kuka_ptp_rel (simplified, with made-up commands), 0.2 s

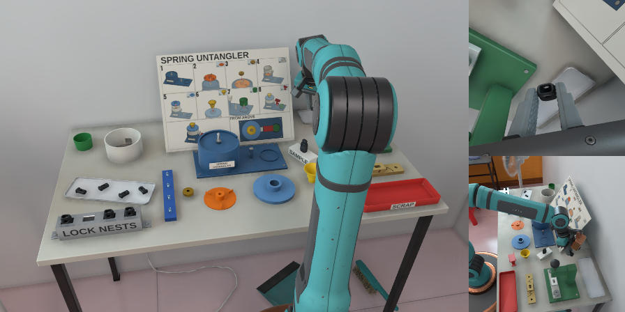R joints 25 -1 107 -12 57 33, 624 -309 107, 18 -27 -94, 80 60 -2, 24. Base. Camera -351 371 771, 74 -30 -60, -38 -93 0

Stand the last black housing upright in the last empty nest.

PTP_REL {A1 -1.26, A2 -2.65, A3 2.42, A4 5.00, A5 1.77, A6 -14.68}
GRIP(17.9)
